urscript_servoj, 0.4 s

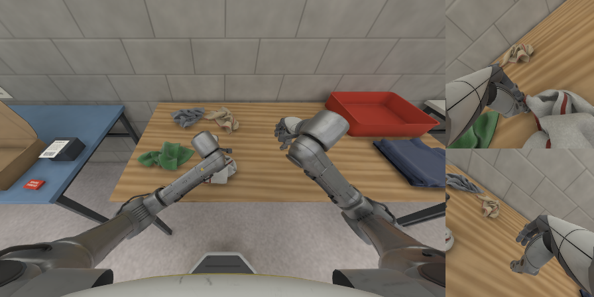R joints 25 36 -25 142 16 -106 49, 545 -228 202, 18 0 -98, 98 -1 18, 45, tips 14 20 134, 25 81 135, 7 82 135, -11 82 132. L joints 29 14 -45 110 -1 -94 53, 600 42 54, 6 0 -100, -100 2 -6, 0, tips 16 -38 135, 25 -53 135, 9 -55 137, -12 -51 131. Torso joints 728. Base. Head 0 49. Camera 133 -1 624, 66 0 -75, 0 -100 0
servoj([0.4373, 0.6260, -0.4324, 2.4746, 0.2795, -1.8523, 0.8555]) # right
rq_move(144) # right
set_thumb([0.014, 0.020, 0.134]) # right
set_index([0.025, 0.081, 0.135]) # right
set_middle([0.007, 0.082, 0.135]) # right
set_ring([-0.011, 0.082, 0.132]) # right
servoj([0.5076, 0.2478, -0.7857, 1.9266, -0.0230, -1.6334, 0.9283]) # left
rq_move(255) # left
set_thumb([0.016, -0.038, 0.135]) # left
set_index([0.025, -0.053, 0.135]) # left
set_middle([0.009, -0.055, 0.137]) # left
set_ring([-0.012, -0.051, 0.131]) # left
set_torso([0.728])
set_base([0.000, 0.000, 0.0000])
set_head([0.0013, 0.8481])

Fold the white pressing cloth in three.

servoj([0.4382, 0.6260, -0.4320, 2.4750, 0.2804, -1.8535, 0.8556]) # right
set_thumb([0.013, 0.020, 0.134]) # right
set_index([0.025, 0.082, 0.135]) # right
servoj([0.5294, 0.2664, -0.7793, 1.9621, -0.0170, -1.6550, 0.9304]) # left
set_thumb([0.021, -0.077, 0.117]) # left
set_index([0.019, -0.032, 0.125]) # left
set_middle([0.006, -0.042, 0.130]) # left
set_ring([-0.012, -0.052, 0.131]) # left
set_base([0.000, 0.000, 0.0001])
